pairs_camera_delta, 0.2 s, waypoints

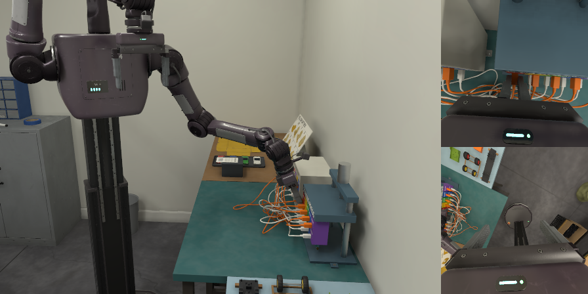R -199 -166 928, -1 96 29, -89 13 -44, 110. L 293 194 1358, 42 88 24, -7 29 -95, 13. Base. Camera 706, 0 -96 -29

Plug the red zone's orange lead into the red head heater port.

R: position x=+0 y=+1 z=+0 rotation rx=+0.0 ry=+0.0 rz=-0.1 | L: position x=-1 y=+1 z=+0 rotation rx=+0.0 ry=-0.1 rz=+1.0 grip=+17 | base forward=+0 left=+0 turn_left=+0.0
